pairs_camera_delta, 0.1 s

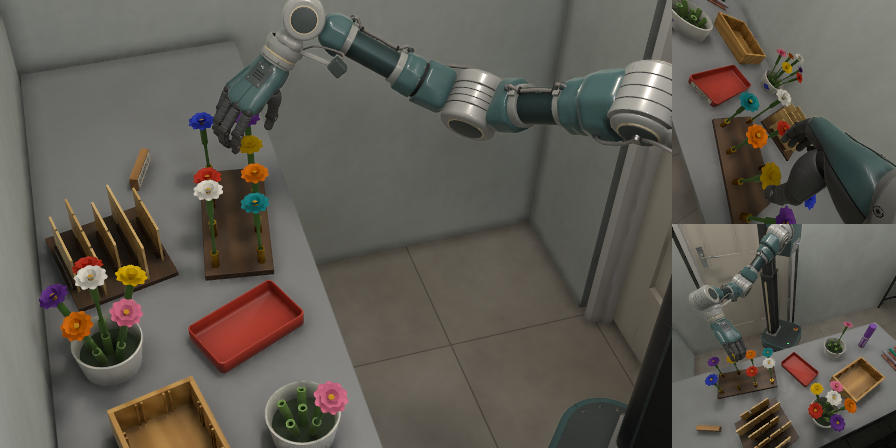R -145 -153 1744, -17 64 75, -67 48 -56, 68, tips 15 5 124, 21 88 126, 4 88 125, -13 89 122, -27 91 109. Base. Camera 1318, 0 -71 -71

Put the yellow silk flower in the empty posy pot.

position x=-6 y=-6 z=+23 rotation rx=+0.1 ry=+0.5 rz=+0.0 grip=+1 thumb thumb_x=+0 thumb_y=-1 thumb_z=+0 index index_x=+0 index_y=+0 index_z=+0 middle middle_x=+0 middle_y=+0 middle_z=+0 ring ring_x=+0 ring_y=+0 ring_z=+0 little little_x=+0 little_y=+0 little_z=+0 | base forward=+0 left=+0 turn_left=+0.0
